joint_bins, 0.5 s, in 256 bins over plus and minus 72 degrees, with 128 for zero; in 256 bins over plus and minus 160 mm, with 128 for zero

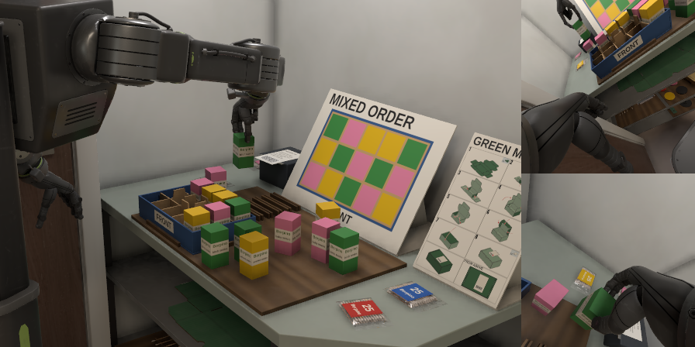R joints 77 14 -91 46 102 -44 -30, 671 -44 167, 0 -1 -100, 59 81 0, 37, tips 13 12 105, 20 61 105, 6 62 105, -8 34 51, -18 34 46. L joints -45 9 -9 140 0 -62 1, 240 156 53, -8 0 -100, -98 21 8, 81, tips 13 10 103, 18 -89 104, 3 -90 105, -11 -90 102, -24 -88 86. Torso joints 797. Base. Camera -823 -977 678, 81 48 -33, 51 -86 0

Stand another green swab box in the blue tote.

136 142 115 180 108 133 165 71 128 128 128 128 128 128 128 128 128 128 129 127 128 129 127 128 128 128 128 128 128 128 255 128 128 128 128 128 128 128 128 128 128 128 128 128 128 128 129 128 128 128
